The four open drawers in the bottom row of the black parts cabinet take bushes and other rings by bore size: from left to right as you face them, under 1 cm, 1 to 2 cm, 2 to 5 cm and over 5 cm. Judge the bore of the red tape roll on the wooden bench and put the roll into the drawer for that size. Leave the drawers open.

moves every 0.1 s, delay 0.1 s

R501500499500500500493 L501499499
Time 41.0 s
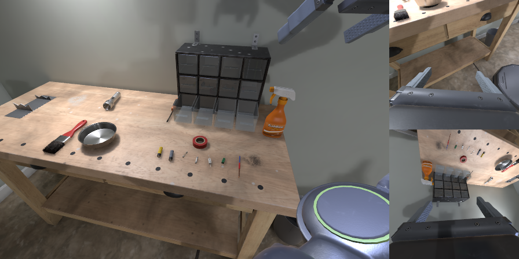C539 R544518330483567573402497481110e617516280 L354645305551557565571516431110e377616216

R500506504500500498500
R499516512500500494486
R497527521499500491500
R496535527499499489482
R495538530499498488500
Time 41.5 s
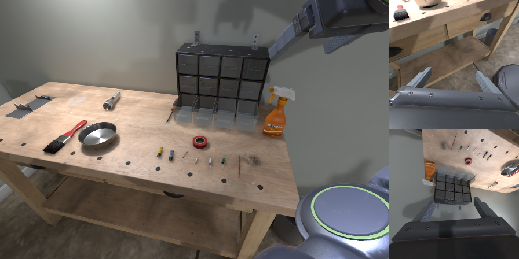C539 R542527337490569572402507481090e615517288 L354645305551557565571516431110e377616216

R495539531499498489493
R495539528500497490500
R494539528500495491493 L500499498
R494539528500493492500e494515522
R494540528500492493493e497509512
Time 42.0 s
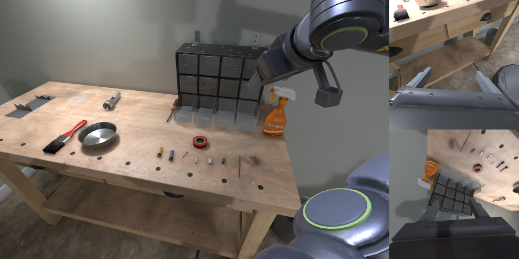C539 R539550354499571570407525473074e611525309 L354645304551557565571516431110e377616215

R493541525501491495500e498504506
R493540523502491496500e498498501
R492540522501489498493e495480494
R489540522501487499500e483460493
R486541521500486500493e468448498
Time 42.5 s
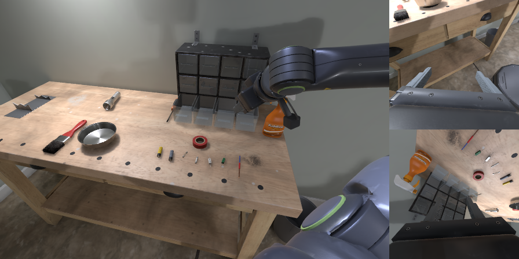C539 R534573369492571570415533458060e608524311 L354645304551557565571516431110e376616215

R482541520498485501500e451446509
R479538519496486501493e433449519
R476535516494487500500
R476530511493489499493
R486517505495494499500
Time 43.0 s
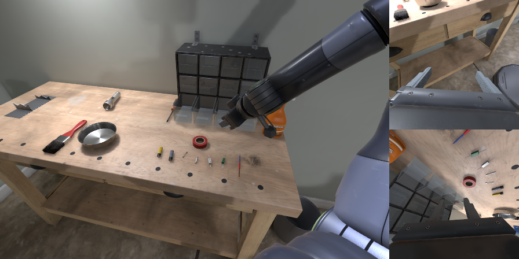C539 R523595380475575562429529436040e579498317 L354645304551557565571516431110e377616215

R496504500
hold
hold
hold
hold
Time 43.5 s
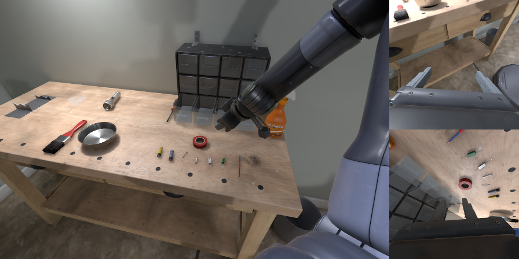C539 R520598380474577558431527433039e568496321 L354645304551557565571516431110e376616215

hold
hold
R503498498
hold
hold
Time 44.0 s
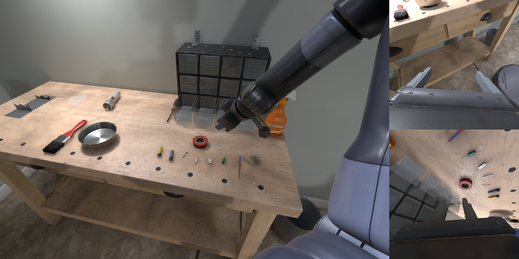C539 R521598380474577558431528433039e568496321 L354645304551557565571516431110e377616215

R502498499
hold
R503498498500500500493
R508495495502499500500
R514492492504499500500
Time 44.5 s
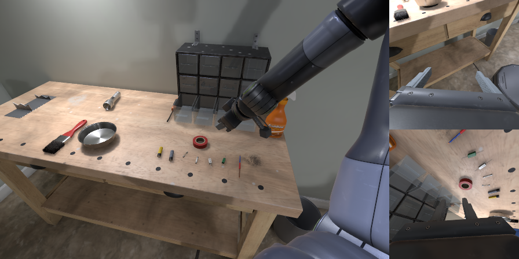C539 R521597380474577559431528433039e570496320 L354645304551557565571516431110e377616215

R520490489506500500500
R522489488507500499500
R518492490506500498500
R513494494504500497500
R508496495503500497500e536572499
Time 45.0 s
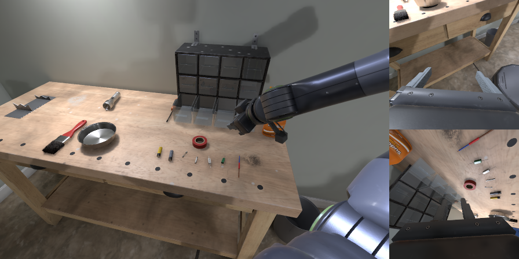C539 R529593375475571566432536436032e601517315 L354645304551557565571516431110e376616215

R504498494502500496500e525567503
R505498495503501495500e511559506
R502498498504502495500e501579513
R496500499502502495500
R490503501500502494500
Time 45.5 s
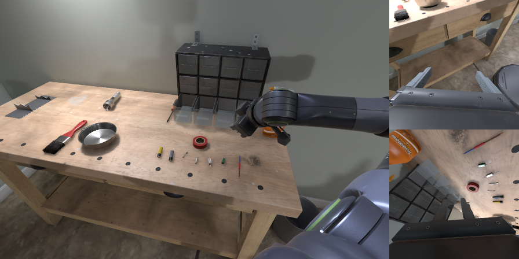C539 R531592374482569570435545439032e613554317 L354646304551557565571516431110e377616216

R485504504500502494500
R480508507500502495500
R477514511498502497500
R476524517495500503500
R477531522491497507500
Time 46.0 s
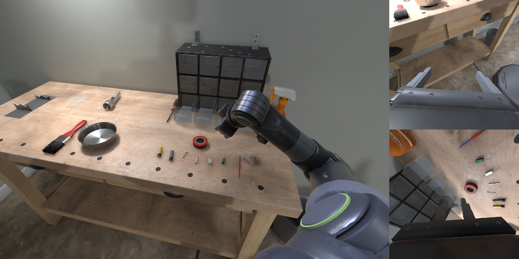C539 R520598378488573568437547438032e586601329 L354646304551557565571516431110e377616215

R480531520488495508500
R481527516486493507500
R480524512485492504500
R479522509486492501500
R480520505487492499500
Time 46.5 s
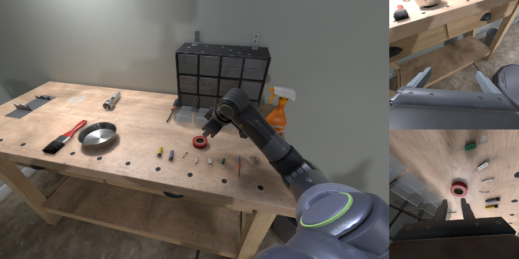C539 R508614388473585545442523422032e573610329 L354646304551557565571516431110e377616215

R483517502489492498500
R488513501492494498500
R493508500494496498500
R496505499496497498500
R499502499498498499500
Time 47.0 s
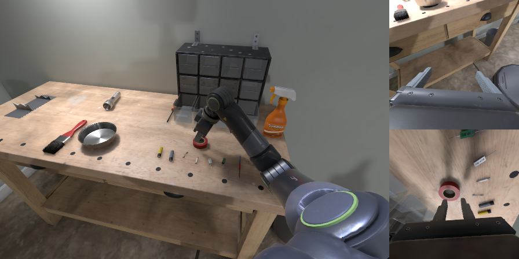C539 R501622389472593526452510413032e560613333 L354646304551557565571516431110e377616215

R500500499
hold
hold
R500509497496501499500
R499518496492501497500
R499518497492500497500
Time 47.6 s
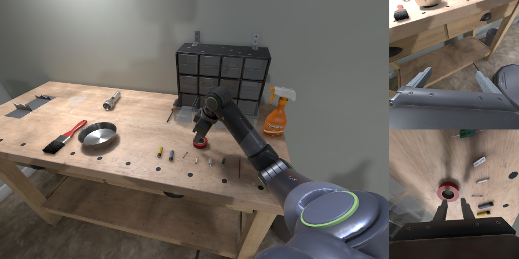C539 R500624389473594522453507412032e557613333 L354646304551557565571516431110e377616215

R500514498494500498500
R501509499497500499500
R501505499498500500500
R501503499499500500500
hold
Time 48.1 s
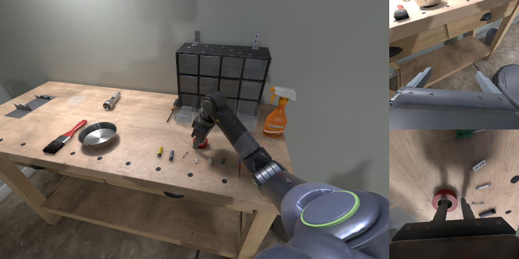C539 R500632388477596512453500412032e554615332 L354646304551557565571516431110e377616215

hold
R500499499500500500468
hold
hold
R501499499
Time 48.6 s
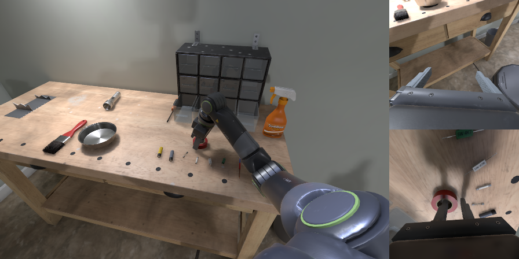C539 R500632388477597512453500412023e553615332 L354646304551557565571516431110e377616215

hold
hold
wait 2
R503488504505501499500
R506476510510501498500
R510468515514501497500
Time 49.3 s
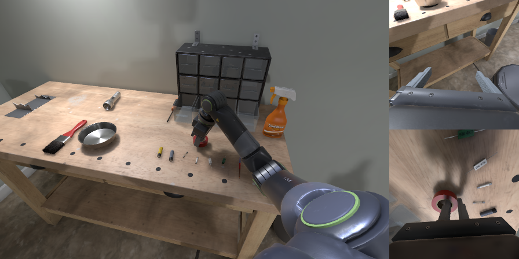C539 R500628390478596517452505412016e554614332 L354646304551557565571516431110e377616215

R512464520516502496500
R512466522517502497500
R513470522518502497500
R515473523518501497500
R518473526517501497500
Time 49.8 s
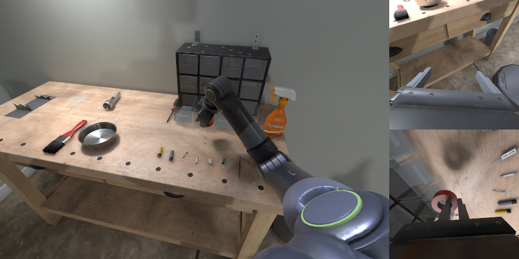C539 R507611401485587547451535420016e557609336 L354646304551557565571516431110e377616215

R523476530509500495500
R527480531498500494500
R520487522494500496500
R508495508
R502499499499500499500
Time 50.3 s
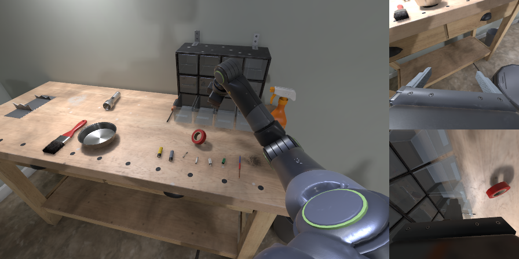C539 R518601415492585552454543422000e561598342 L354646304551557565571516431110e377616215

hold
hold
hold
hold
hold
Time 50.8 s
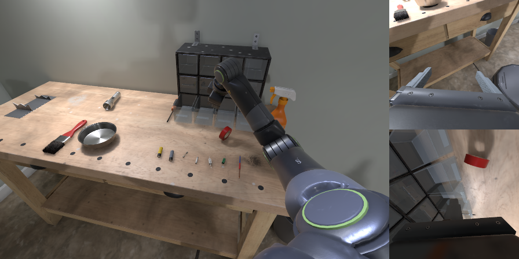C539 R518601415492586551455543422000e561598342 L354646304551557565571516431110e377616215

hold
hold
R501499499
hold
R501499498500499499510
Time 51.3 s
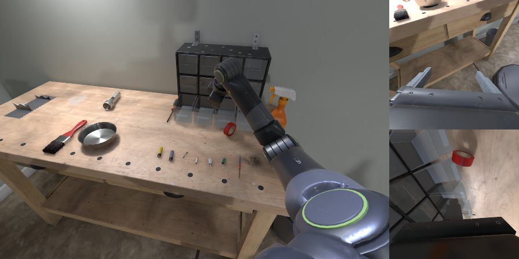C539 R518601415492586551455543422000e561598342 L354646304551557565571516431110e377616215

R503501496500495497508
R505503493500491495511
R507505491499488492500
R508505490499485490507
R508505489499484490500
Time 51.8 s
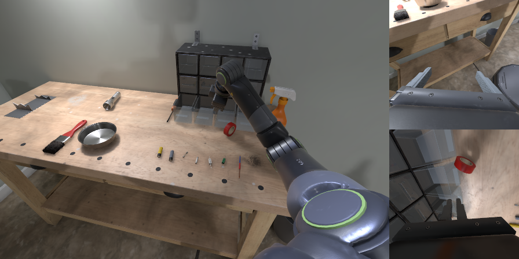C539 R520603412493587549472546416010e563598341 L354646304551557565571516431110e377616215

R509506489499484491507
R509506489499484491500
R508506489499484491505
R508506489499484491500
R508506490498484491506
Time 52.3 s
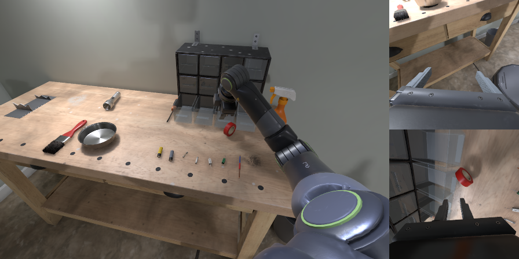C539 R524607407494589546508546412028e569599339 L354646304551557565571516431110e377616215

R508506491498484491500
R508506492499484491506
R509507492499484492500
R508508494498484492500
R507508496498485493500
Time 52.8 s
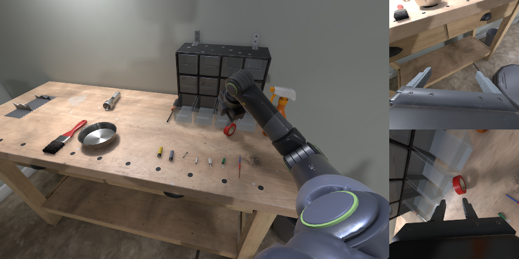C539 R528611403496591542542539418040e575600336 L354646304551557565571516431110e377616215

R505508498499487494500
R503505499499490496500
R502504499499493497500
R501502500500495498500
R501501500
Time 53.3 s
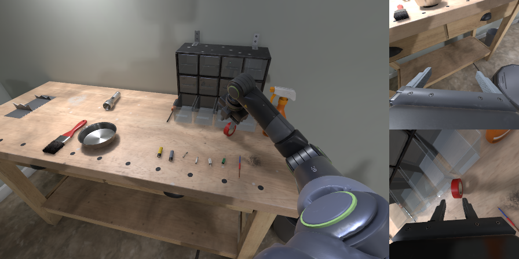C539 R530615402496592539561533428040e576600335 L354646304551557565571516431110e377616215

R501500499
R501499498500500500500
hold
R500499499
R501503500499500499500
R502513503494500494500
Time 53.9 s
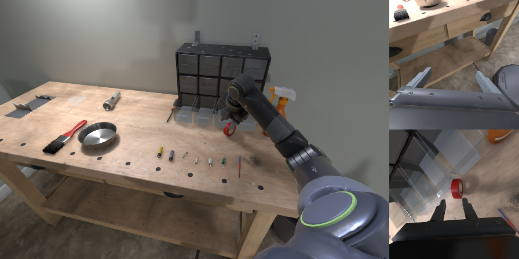C539 R530615402496592538562532429040e576600335 L354646304551557565571516431110e377616215

R503521504491500491500
R503524504491500492500
R503522503493500494500
R503515501496500496500
R503509499498500498500
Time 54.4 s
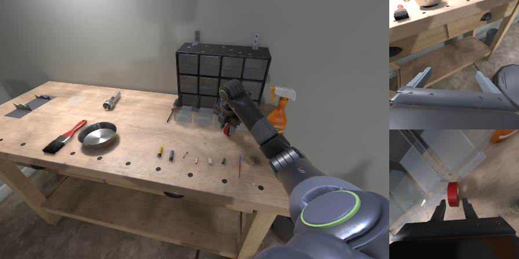C539 R532626405508597525566514426040e566605336 L354646304551557565571516431110e377616215

hold
hold
R500499500501500500460
hold
hold
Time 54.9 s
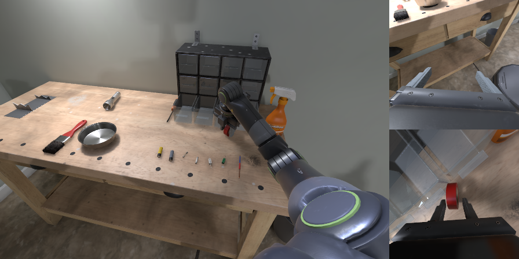C539 R532628405509597524566512426040e564606336 L354646304551557565571516431110e377616215

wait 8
R500499499
hold
hold
R498490490501498502500
R496480481503494503500
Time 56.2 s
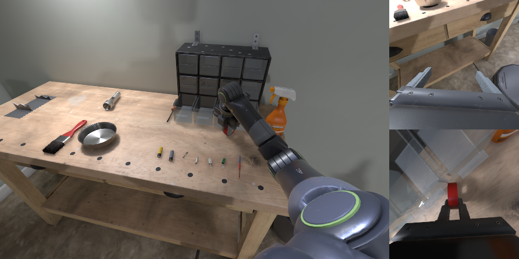C539 R532628405509597524566512426019e564606336 L354646304551557565571516431110e377616215

R495468478506491504500
R495459481508488504500
R497456495508486501500
R498457511507485498500
R499462525504485496500
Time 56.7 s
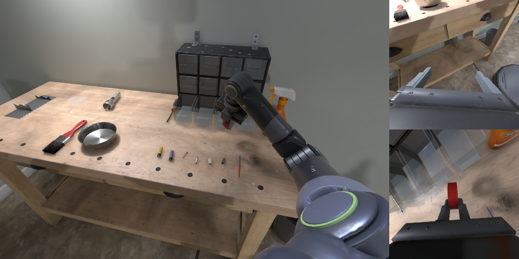C539 R529611398499593536577524441019e575599336 L354645304551557565571516431110e377616215

R502470534501485494500
R504481538497485493500
R506491538495487492500
R506499533495489492500
R505504526495491492500
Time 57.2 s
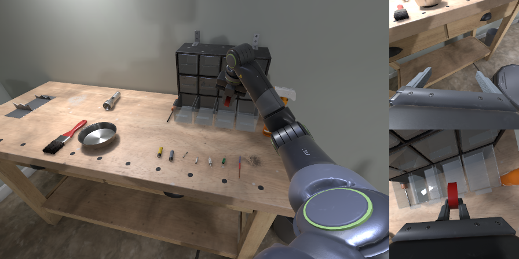C539 R531597416499594533593514465019e563587346 L354646304551557565571516431110e377616215

R503505519495493493500
R502504512497495494500
R502503506498497496500
R502502502499498498500
hold
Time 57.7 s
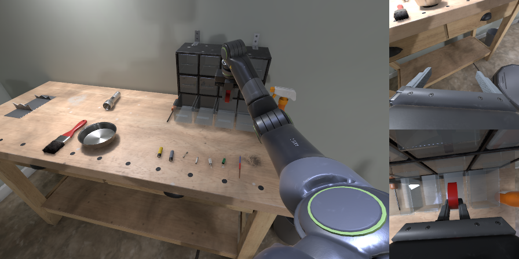C539 R533600426506597525597500476019e552581351 L354646304551557565571516431110e377616214

R500500499
hold
hold
R501511500
R501525501
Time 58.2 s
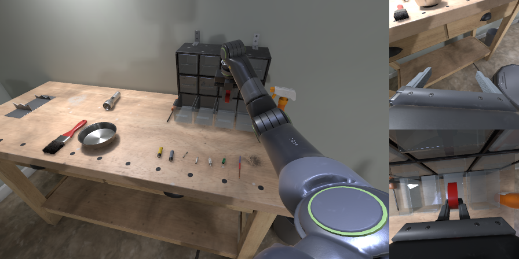C539 R532600426506597525597500477019e551581351 L354646304551557565571516431110e377616215

R501536501
R501541500
R500539499
R500532498
R500520498
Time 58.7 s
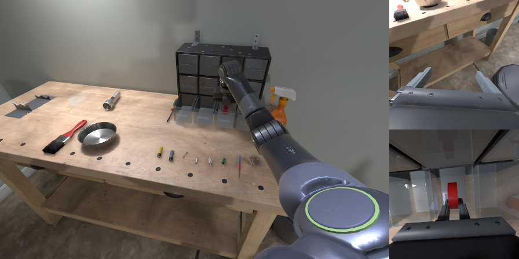C539 R532619427506597525597500477019e552590348 L354646304551557565571516431110e377616214

R500511498
hold
R501500499
hold
hold
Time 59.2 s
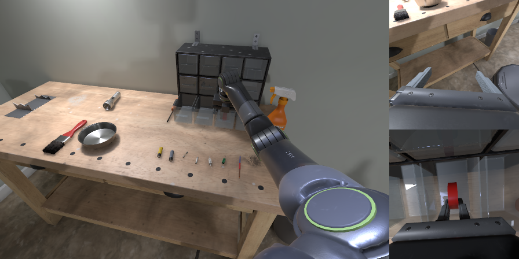C539 R532626427506597525597500477019e552593346 L354646304551557565571516431110e377616215

R501499499500500500510
hold
hold
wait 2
R500499498
R500498498
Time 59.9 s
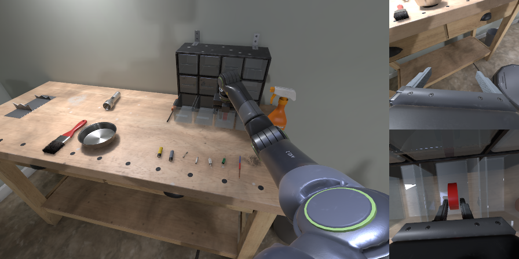C539 R533626427506597525597500477029e552593346 L354646304551557565571516431110e377616215

R500488498
R500476499
R500462499
R500452498
R500451496503500501500
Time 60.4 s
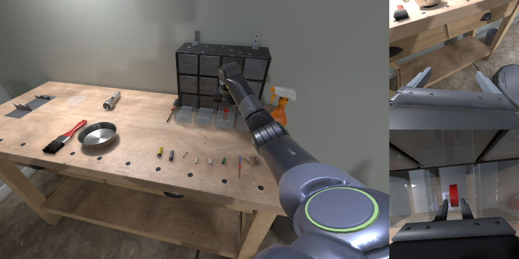C539 R532616427506597525597500477029e552589348 L354646304551557565571516431110e377616215

R500456493506499502513
R499465482510499503500
R497474470514499504539
R497480461516498504500
R496483456517497504540
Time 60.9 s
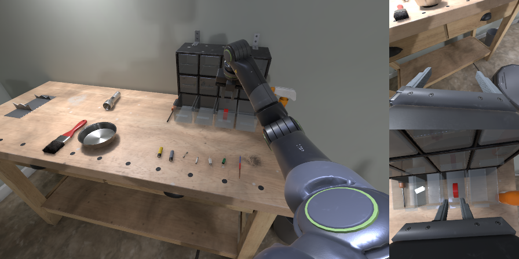C539 R531594420502592540598507479029e562587347 L354646304551557565571516431110e377616214

R496487461514497504536
R496490470509498504500
R497495484505499502500
R499499494
hold
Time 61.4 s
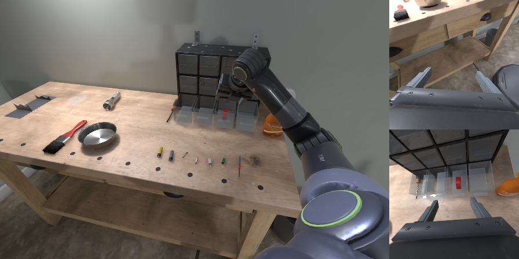C539 R529588403495580560598516486078e580589339 L354646304551557565571516431110e377616215

hold
hold
hold
R501499499
R502499499
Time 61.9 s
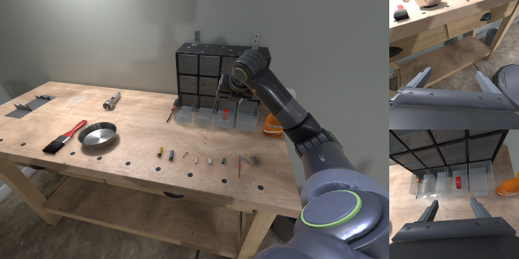C539 R529588402495580560598516486078e580589339 L354646304551557565571516431110e377616215

hold
hold
hold
hold
hold
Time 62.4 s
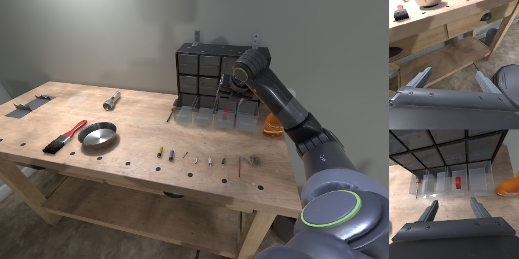C539 R529588402495580560598516486078e581589338 L354646304551557565571516431110e377616215

hold
hold
hold
hold
hold
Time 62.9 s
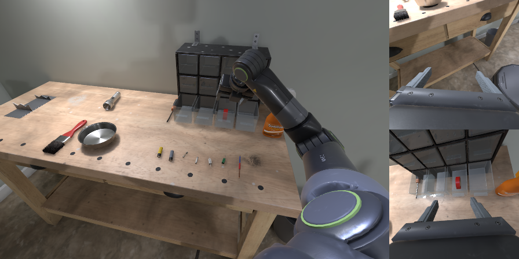C539 R529588402495580560598516486078e581589338 L354646304551557565571516431110e377616215

done
